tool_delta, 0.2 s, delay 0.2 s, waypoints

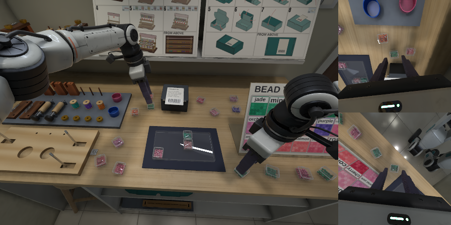R 234 414 184, 0 100 0, -84 0 -54, 51. L -90 414 492, 18 98 3, -12 0 99, 51. Base. Camera 482, 0 72 69, 100 0 0

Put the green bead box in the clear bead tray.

R499500500501500501500 L505500530499501497500 B500500500
